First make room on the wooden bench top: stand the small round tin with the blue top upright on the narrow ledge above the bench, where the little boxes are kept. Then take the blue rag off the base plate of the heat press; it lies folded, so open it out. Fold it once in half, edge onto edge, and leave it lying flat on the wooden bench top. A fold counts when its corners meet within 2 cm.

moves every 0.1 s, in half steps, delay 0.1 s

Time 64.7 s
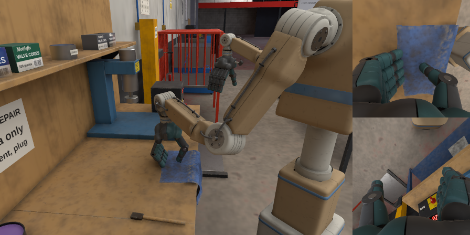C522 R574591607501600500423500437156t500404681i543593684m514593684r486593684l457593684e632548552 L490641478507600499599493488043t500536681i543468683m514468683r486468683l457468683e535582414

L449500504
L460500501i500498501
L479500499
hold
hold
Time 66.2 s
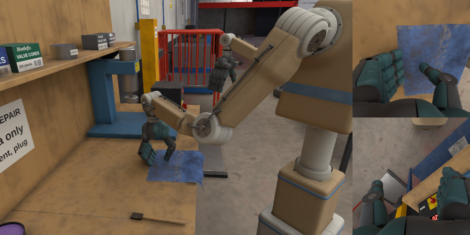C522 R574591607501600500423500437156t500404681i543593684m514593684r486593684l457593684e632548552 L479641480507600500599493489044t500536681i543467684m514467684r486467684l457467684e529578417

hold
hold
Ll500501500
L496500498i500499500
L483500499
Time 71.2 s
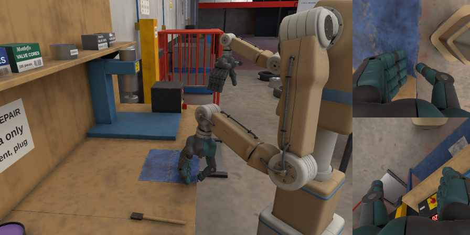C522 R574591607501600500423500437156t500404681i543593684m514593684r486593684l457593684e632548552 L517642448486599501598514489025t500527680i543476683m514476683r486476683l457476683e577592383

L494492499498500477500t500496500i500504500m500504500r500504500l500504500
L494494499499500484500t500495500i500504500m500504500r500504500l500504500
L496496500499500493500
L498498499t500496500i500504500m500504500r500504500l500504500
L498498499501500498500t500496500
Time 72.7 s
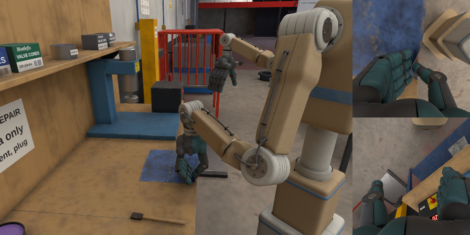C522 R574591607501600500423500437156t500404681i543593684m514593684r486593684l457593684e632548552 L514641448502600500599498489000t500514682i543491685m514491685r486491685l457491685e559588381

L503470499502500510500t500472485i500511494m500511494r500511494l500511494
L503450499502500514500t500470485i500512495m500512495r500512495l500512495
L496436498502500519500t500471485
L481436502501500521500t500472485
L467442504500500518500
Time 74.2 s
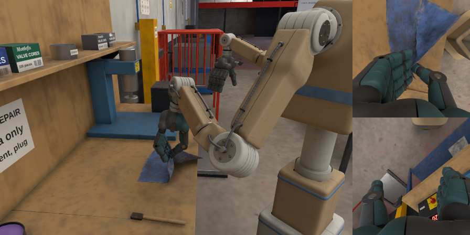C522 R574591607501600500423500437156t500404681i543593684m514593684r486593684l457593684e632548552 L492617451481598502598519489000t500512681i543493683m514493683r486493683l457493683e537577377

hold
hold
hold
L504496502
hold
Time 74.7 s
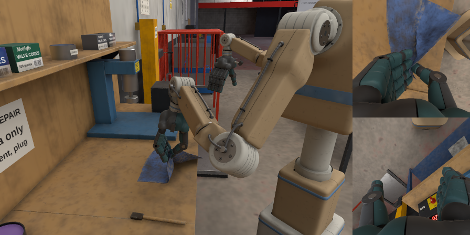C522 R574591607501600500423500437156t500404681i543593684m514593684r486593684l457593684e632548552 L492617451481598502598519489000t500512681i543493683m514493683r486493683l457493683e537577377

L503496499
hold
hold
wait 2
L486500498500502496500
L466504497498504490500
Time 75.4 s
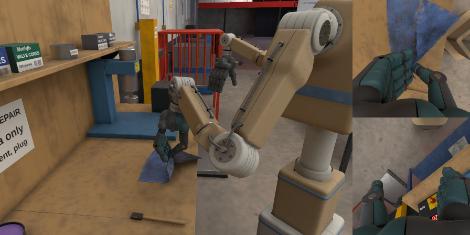C522 R574591607501600500423500437156t500404681i543593684m514593684r486593684l457593684e632548552 L491618451482598502598518488000t500512681i543493683m514493683r486493683l457493683e536576377

L445512498498506486500
L434518499498506481500
L433526501499504479500
L441532503498502481500
L456530503498502486500
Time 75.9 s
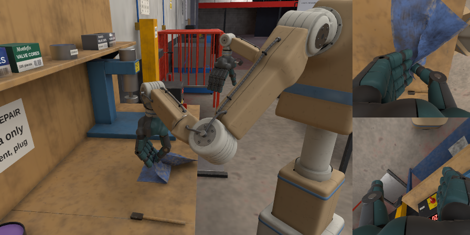C522 R574591607501600500423500437156t500404681i543593684m514593684r486593684l457593684e632548552 L474625451501600500599499484000t500512681i543493683m514493684r486493683l457493683e523569385

L471524504500500491500
L488510503499500497500
hold
hold
hold
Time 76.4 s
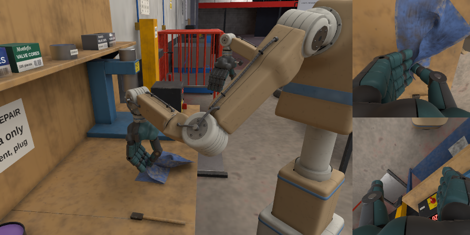C522 R574591607501600500423500437156t500404681i543593684m514593684r486593684l457593684e633548552 L470629452506600499598494483000t500512681i543493684m514493684r486493684l457493683e521569390

hold
L503498499
hold
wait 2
L503496499
L496506498501502498500
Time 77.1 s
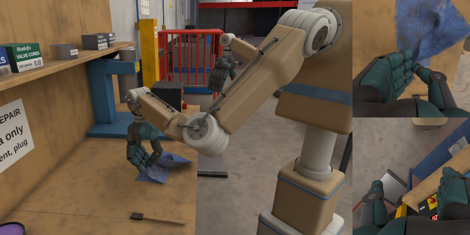C522 R574591607501600500423500437156t500404681i543593684m514593684r486593684l457593684e632548552 L470629452505600499598495484000t500512681i543493683m514493684r486493684l457493683e521569390

L488518497500502496500
L485528495499504493500
L483532494497504492500
L487530496499502493500
L494522499500502496500
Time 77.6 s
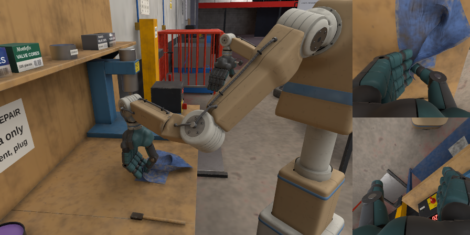C522 R574591607501600500423500437156t500404681i543593684m514593684r486593684l457593684e632548552 L465637451512599498597488481000t500512681i543493684m514493684r486493684l457493683e519569395

L500510500
hold
hold
hold
hold
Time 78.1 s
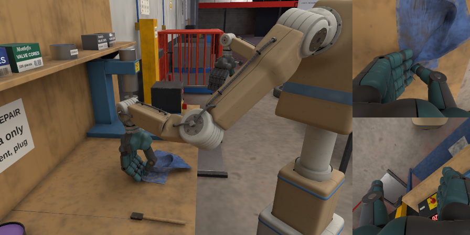C522 R574591607501600500423500437156t500404681i543593684m514593684r486593684l457593684e633548552 L465639451513599498597486480000t500512681i543493684m514493684r486493684l457493683e519569398

hold
L508482488500498504500
L515468474502496510500
L522452458503492517500
L528442447503492521500
L534440443503492521500
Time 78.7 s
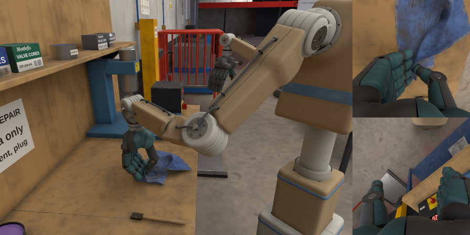C522 R574591607501600500423500437156t500404681i543593684m514593684r486593684l457593684e633548552 L467634446506600499598494483000t500512681i543493684m514493684r486493684l457493683e521568386

L538446443502492519500
L551466445502494514500
L562484445502496510500
L570500447502498505500
L571508450
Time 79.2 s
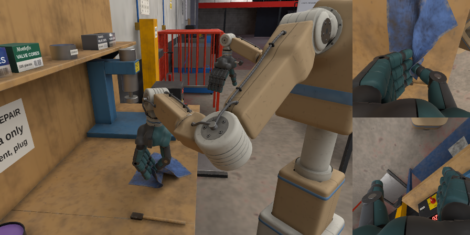C522 R574591607501600500423500437156t500404681i543593684m514593684r486593684l457593684e632548552 L478623431488599501599512489000t500512681i543493683m514493684r486493683l457493683e527556358

L572516452500500500500
L573520458
L573528464499500497500
L571534467500500496500
L570536474499500493500
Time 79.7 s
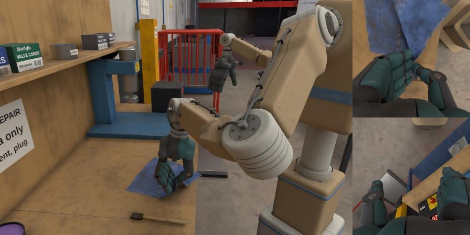C522 R574591607501600500423500437156t500404681i543593684m514593684r486593684l457593684e632548552 L500630418488599501599512489000t500512681i543493683m514493684r486493683l457493683e543552341

L567536476499500493500
L553530481499500493500
L539520488
L521510492
hold
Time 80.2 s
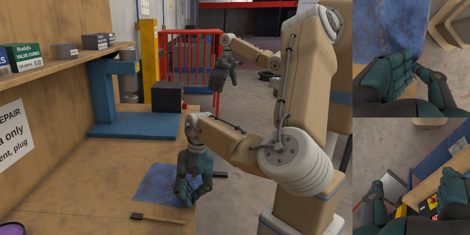C522 R574591607501600500423500437156t500404681i543593684m514593684r486593684l457593684e632548552 L514638413493600501599507489000t500512681i543493683m514493684r486493683l457493683e556559339

hold
hold
hold
hold
hold
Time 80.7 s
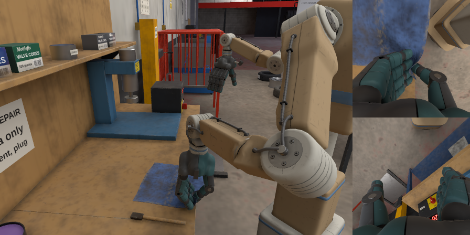C522 R574591607501600500423500437156t500404681i543593684m514593684r486593684l457593684e632548552 L514639413493600501599507489000t500512681i543493683m514493684r486493683l457493683e556559339

hold
L504496500t500473485i500510495r500510495l500510495
L509496500t500480490i500507497m500507497r500507497l500507497
L512496499t500497497i500497499m500497499r500497499l500497499
L510498498t500501499i500497500m500497500r500497500l500497500
L510498498t500508500i500492500m500491500r500491500l500492500
L510496498t500505500i500498500m500496500r500496500l500498500
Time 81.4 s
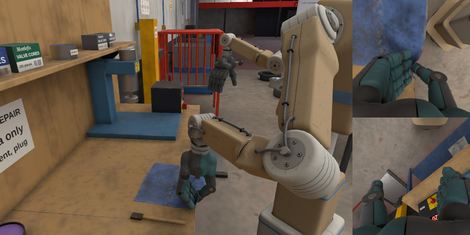C522 R574591607501600500423500437156t500404681i543593684m514593684r486593684l457593684e632548552 L515638413493600501599507489000t500512680i543490683m514490683r486490683l457490683e557559339

L510496498t500509500i500493500m500492500r500493500l500493500
L507494499t500503500i500498500m500498500r500498500l500498500
L504478500t500507500i500493500m500493500r500493500l500493500
L499460502t500511500i500489500m500489500r500489500l500489500
L488448506501500498500t500516500i500485500m500485500r500485500l500485500
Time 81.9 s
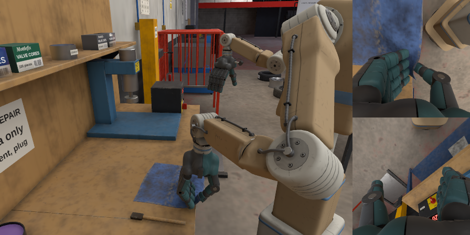C522 R574591607501600500423500437156t500404681i543593684m514593684r486593684l457593684e632548552 L517637412493600501599507489011t500520680i543483683m514483683r486483683l457483683e557558338

L474446517499502497500i500488500m500488500r500488500l500488500
L451458534500504496500
L429476550500506496500
L418488561498506495500
L419496563498506495500
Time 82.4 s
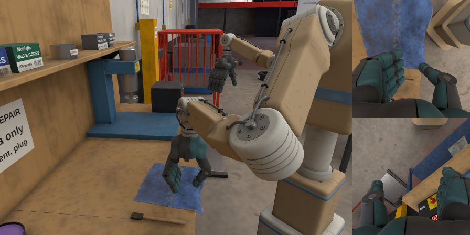C522 R574591607501600500423500437156t500404681i543593684m514593684r486593684l457593684e632547552 L506626420495600501599505486041t500535680i543468684m514468684r486468684l457468684e539550343

L423508563500506496500
L428520563500506496500
L435530562498508495500
L443534559498508495500
L461536544499504497500
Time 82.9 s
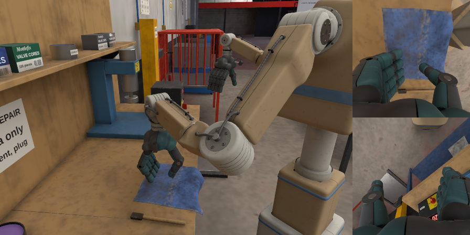C522 R574591607501600500423500437156t500404681i543593684m514593684r486593684l457593684e632548552 L484631438503600500598497480042t500536680i543467684m514467684r486467684l457467684e529567369

L479534525498502499500
L492532507
L499528497500500500500
L498516490500496500500
L491504487502492501500
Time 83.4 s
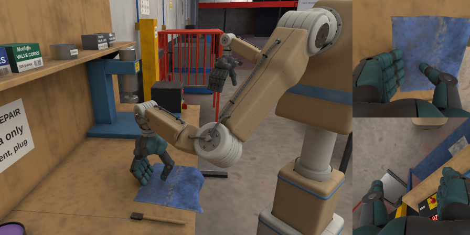C522 R574591607501600500423500437156t500404681i543593684m514593684r486593684l457593684e633548552 L478641444507600498597492478042t500536680i543467684m514467684r486467684l457467684e528573383

L487502481500490500500
L484502477500488500500
L484502477500488500500r500499500l500499500
L490502480500490500500
L497502488
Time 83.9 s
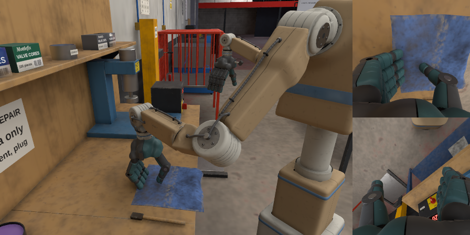C522 R574591607501600500423500437156t500404681i543593684m514593684r486593684l457593684e632548552 L473641440507600499599493487042t500536680i543468683m514468683r486468683l457468683e526570380

L502502492m500498501r500498501l500498501
L503502495501498498500
hold
L504502495r500498501l500498501
hold
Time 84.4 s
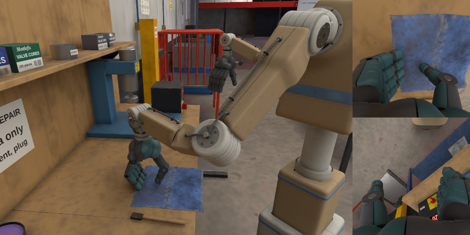C522 R574591607501600500423500437156t500404681i543593684m514593684r486593684l457593684e632548552 L472641439506600499599493489042t500536680i543468684m514468684r486468684l457468684e526570380

hold
L497502492m500498500l500498500
L492502489r500498500
L490502489
L490500489t500502500i500498500m500496500r500495500l500495500
L495486493m500495501l500495501
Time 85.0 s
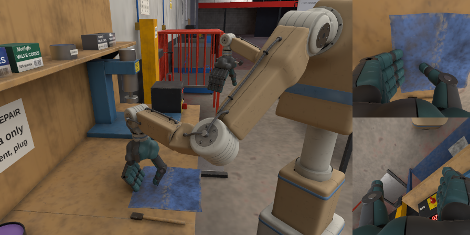C522 R574591607501600500423500437156t500404681i543593684m514593684r486593684l457593684e632548552 L470641438507600499599493489043t500536680i543467683m514467683r486467683l457467683e525569380

L504470497t500502500i500498500r500495501l500495501
L529460505502500505500m500499500r500499500l500498500
L554460512501500512500m500501500r500501500l500501500
L579472520501500516500
L595484528502500519500
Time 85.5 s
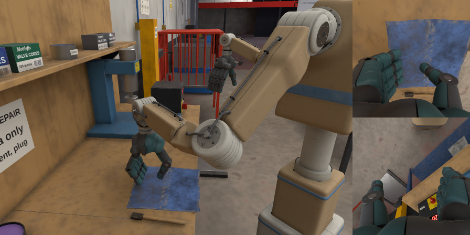C522 R574591607501600500423500437156t500404681i543593684m514593684r486593684l457593684e633548552 L479633440499600500599501489047t500537680i543464684m514464684r486464684l457464684e529569373

L603494531503500521500
L603496531503500521500
L601498530501500521500
L599500530502500519500
L593502529503500517500
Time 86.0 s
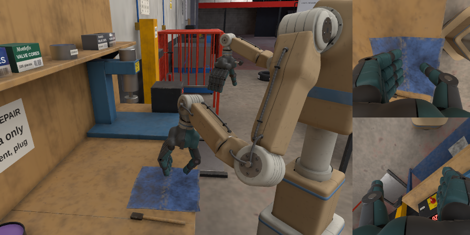C522 R574591607501600500423500437156t500404681i543593684m514593684r486593684l457593684e632548552 L503632448480598502597520489047t500538680i543465684m514465684r486465684l457465684e554584376

L584502524501500516500
L568502519500500513500
L551502513499500511500
L530500508
hold
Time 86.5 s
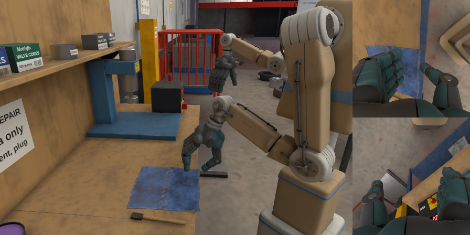C522 R575591607501600500423500437156t500404681i543593684m514593684r486593684l457593684e632548552 L521633453468595504594532489047t500538680i543465684m514465684r486465684l457465684e598593394

hold
hold
hold
hold
hold
